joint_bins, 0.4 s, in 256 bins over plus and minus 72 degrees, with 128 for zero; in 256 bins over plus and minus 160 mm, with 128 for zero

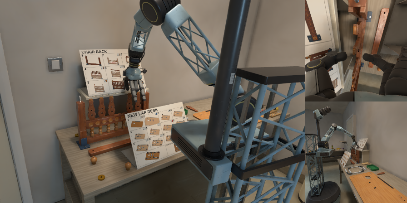R joints -66 41 -59 106 48 48 154, 691 262 1048, 19 5 -98, -96 -19 -19, 42, tips 0 -37 159, 30 125 157, 0 28 160, -30 125 157. Torso joints 534. Base. Camera -519 640 1469, 85 -38 -35, -39 -92 6

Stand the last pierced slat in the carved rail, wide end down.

132 124 130 130 124 128 114 81 128 126 129 128 128 128 128 131 128 128 128 128 128 128 128 128
